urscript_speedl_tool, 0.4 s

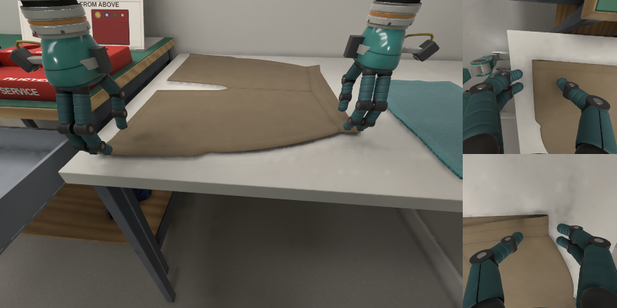R 230 201 362, -1 100 0, -10 0 -100, 54, tips 0 -36 145, 12 35 146, -12 35 146. L -204 199 291, 1 100 -1, 8 1 100, 54, tips 0 36 145, 12 -35 147, -12 -35 147. Base. Head 6 40. Camera 1040, 0 64 76, 100 0 0

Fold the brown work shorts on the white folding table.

speedl(in_tool([0.001, 0.003, 0.027, 0.00, 0.00, 0.00]), a=5) # right
rq_move(145) # right
set_thumb([0.000, 0.000, 0.000]) # right
set_index([0.000, 0.000, 0.000]) # right
set_middle([0.000, 0.000, 0.000]) # right
speedl(in_tool([0.003, 0.000, 0.027, 0.00, 0.00, 0.00]), a=5) # left
rq_move(145) # left
set_thumb([0.000, 0.000, 0.000]) # left
set_index([0.000, 0.000, 0.000]) # left
set_middle([0.000, 0.000, 0.000]) # left
set_base([0.000, 0.000, 0.000])
set_head([0.00, 0.00])
